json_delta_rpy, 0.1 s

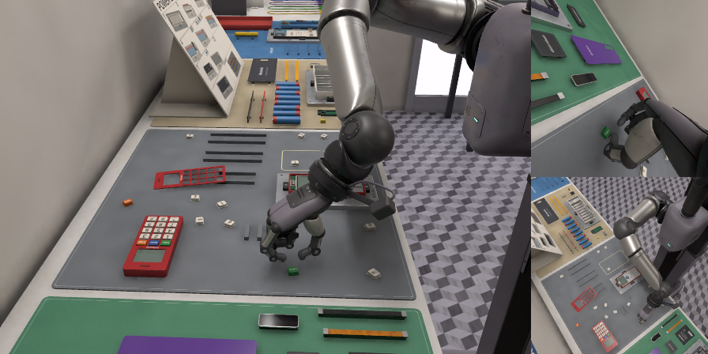R 414 216 20, 0 0 -100, 98 22 0, 7, tips 15 25 91, 15 53 92, 6 36 62, -8 34 56. Base. Camera 417 764 473, 5 -86 -50, -100 -6 -1

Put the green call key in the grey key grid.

{"arm": {"position": {"x": -0.9, "y": 0.8, "z": -4.2}, "grip": 0.10}}
